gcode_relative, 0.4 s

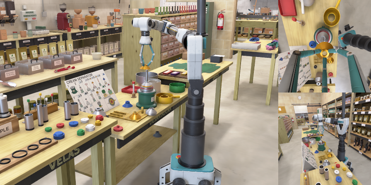R 357 -196 329, 0 1 -100, -57 82 0, 28, tips 0 -20 199, 17 11 199, -17 10 199. Base. Camera 128 1944 773, 12 -95 -29, -99 -13 0

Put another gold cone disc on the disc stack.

G91 G1 X-5.0 Y-26.5 Z-31.7 A0.0 B0.0 C0.0 S12.8
